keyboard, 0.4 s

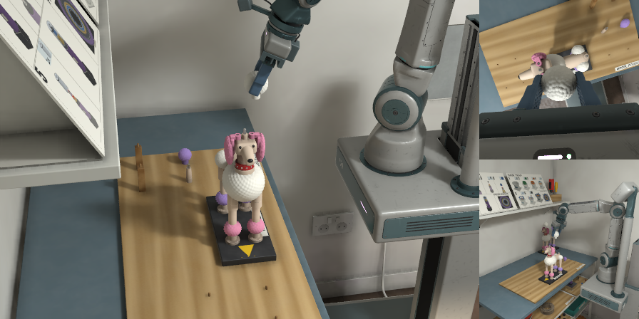R 35 643 1332, -39 92 3, 5 -1 100, 46. Camera 1037, 0 53 85, 100 0 0

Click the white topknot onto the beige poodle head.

> d7 f21 s33 q2 x9
